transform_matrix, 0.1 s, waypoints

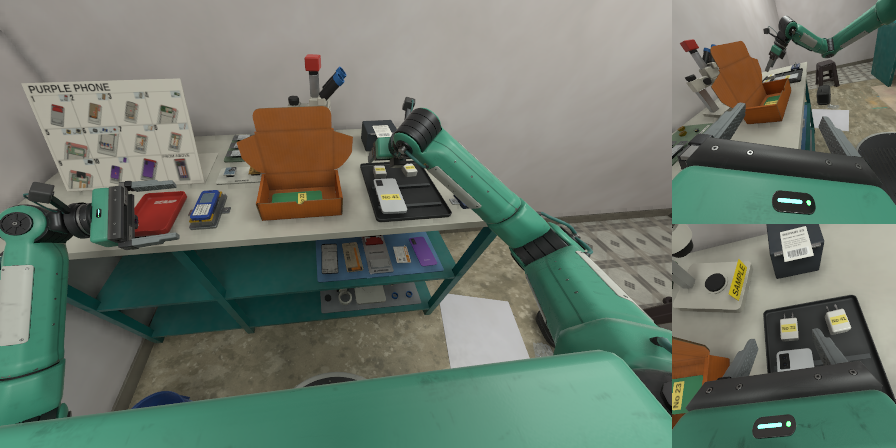R 707 -217 102, 71 1 -71, 0 -100 -1, 81. L 510 309 130, 22 -97 -11, -89 -15 -43, 110. Base. Camera 133 -7 465, 67 -7 -74, -10 -99 0
right matrix: 0.708 0.002 0.707 0.707 -0.005 -1.000 0.008 -0.217 0.707 -0.010 -0.708 0.102; gripper: 0.081
left matrix: -0.401 -0.889 0.219 0.510 -0.193 -0.152 -0.969 0.309 0.896 -0.431 -0.111 0.130; gripper: 0.110
base: 0.000 0.000 0.000

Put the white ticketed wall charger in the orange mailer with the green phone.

right matrix: 0.702 -0.043 0.711 0.725 -0.036 -0.999 -0.026 -0.221 0.712 -0.007 -0.702 0.084
left matrix: -0.402 -0.889 0.219 0.510 -0.194 -0.152 -0.969 0.309 0.895 -0.432 -0.111 0.130
base: 0.000 0.001 -0.001
